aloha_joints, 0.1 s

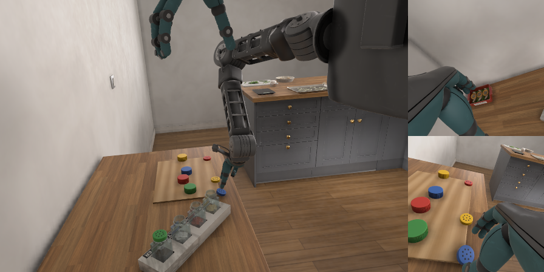R joints 54 81 -120 125 -151 86 25, 199 -469 63, 29 -16 -94, -58 -81 -4, 54, tips 15 12 124, 23 81 126, 7 81 126, -10 40 66. L joints 111 14 -78 102 77 -101 85, 455 -59 573, 0 0 -100, -100 0 0, 96, tips 15 12 123, 21 -106 124, 4 -106 125, -13 -107 122. Torso joints 570. Base. Camera 639 349 591, -39 -85 -35, -90 43 -6
[1.945, 0.248, -1.366, 1.782, 1.339, -1.755, 1.486, 1.00, 0.015, 0.012, 0.123, 0.021, -0.106, 0.124, 0.004, -0.106, 0.125, -0.013, -0.107, 0.122, 0.944, 1.406, -2.094, 2.189, -2.639, 1.496, 0.437, 0.57, 0.015, 0.012, 0.124, 0.023, 0.081, 0.126, 0.007, 0.081, 0.126, -0.010, 0.040, 0.066, 0.570, 0.000, 0.000, 0.000]

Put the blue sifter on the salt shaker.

[1.943, 0.249, -1.368, 1.786, 1.337, -1.754, 1.489, 1.00, 0.015, 0.012, 0.123, 0.021, -0.106, 0.124, 0.004, -0.106, 0.125, -0.013, -0.107, 0.122, 0.955, 1.357, -2.147, 2.137, -2.649, 1.471, 0.460, 0.57, 0.015, 0.012, 0.124, 0.023, 0.082, 0.126, 0.007, 0.082, 0.125, -0.010, 0.040, 0.066, 0.572, 0.000, 0.000, 0.000]
